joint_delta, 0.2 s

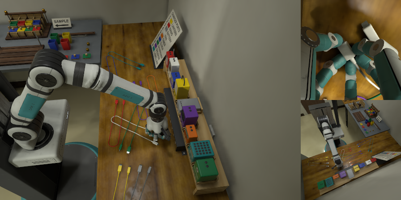R joints 2 29 98 -1 52 -146, 617 -20 14, 2 -2 -100, -82 57 -3, 25, tips 0 -33 146, 15 -4 146, 9 13 145, -8 11 146, -14 -4 146. Torso joints 470. Base. Camera 514 -504 906, 8 62 -78, 99 -12 1

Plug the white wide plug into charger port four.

R500497500501506499492t500504498i493502496m497495498r503496497l507502496 B500500500
